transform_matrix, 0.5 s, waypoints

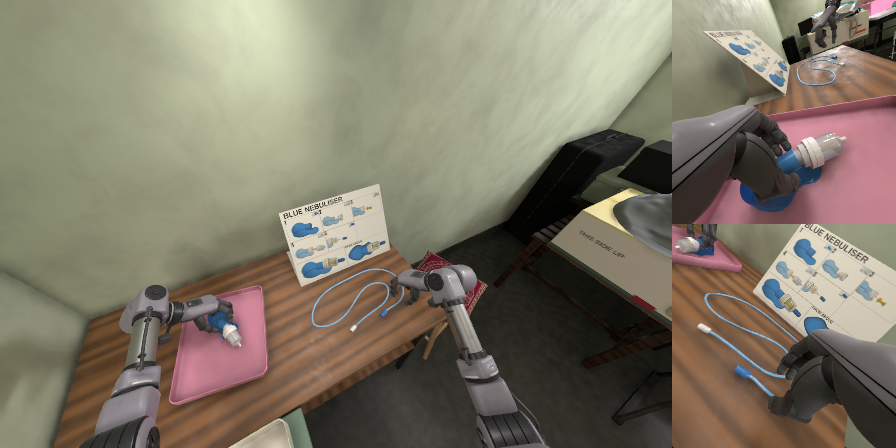R 558 -319 67, -7 12 -99, 85 52 0, 32, tips 15 23 124, 23 71 126, 5 71 125, -11 40 66, -27 37 59. L 614 281 41, -14 -24 -96, -55 82 -12, 33, tips 15 -22 124, 22 -69 125, 5 -70 125, -11 -40 66, -27 -38 59. Base. Head -13 44. Camera 240 -18 787, 70 -16 -70, -22 -98 0
right matrix: -0.514 0.855 -0.074 0.558 0.846 0.519 0.120 -0.319 0.141 -0.001 -0.990 0.067; gripper: 0.032; thumb: 0.015 0.023 0.124; index: 0.023 0.071 0.126; middle: 0.005 0.071 0.125; ring: -0.011 0.040 0.066; little: -0.027 0.037 0.059
left matrix: -0.821 -0.552 -0.143 0.614 -0.514 0.825 -0.235 0.281 0.248 -0.119 -0.961 0.041; gripper: 0.033; thumb: 0.015 -0.022 0.124; index: 0.022 -0.069 0.125; middle: 0.005 -0.070 0.125; ring: -0.011 -0.040 0.066; little: -0.027 -0.038 0.059
base: 0.000 0.000 0.000
head: -0.219 0.772

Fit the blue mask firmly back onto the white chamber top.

right matrix: -0.514 0.855 -0.074 0.558 0.846 0.519 0.120 -0.319 0.141 -0.001 -0.990 0.068; thumb: 0.015 0.023 0.125; index: 0.022 0.070 0.126; ring: -0.012 0.040 0.066; little: -0.027 0.038 0.059
left matrix: -0.814 -0.564 -0.140 0.614 -0.526 0.817 -0.237 0.281 0.248 -0.119 -0.961 0.041; gripper: 0.021; thumb: 0.015 -0.026 0.124; index: 0.022 -0.065 0.125; middle: 0.005 -0.062 0.125; ring: -0.012 -0.040 0.065
head: -0.217 0.773
